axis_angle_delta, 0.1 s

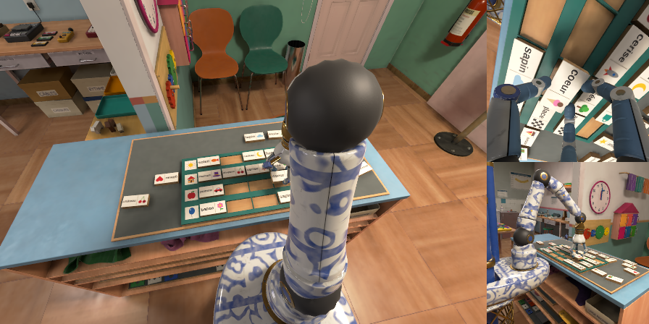R 409 -75 60, 1 2 -100, 100 -4 1, 47, tips 0 -36 146, 23 17 145, -24 17 145. Base. Camera 14 137 663, 61 -11 -79, -18 -98 0

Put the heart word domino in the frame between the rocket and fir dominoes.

position: -0.3 -0.9 -0.3; rotation: -0.25 0.06 0.97 1.8; gripper: 3.2; thumb: 0.0 1.1 -0.3; index: -0.5 -0.8 -0.2; middle: 0.5 -0.8 -0.2
base: 0.0 0.0 0.0
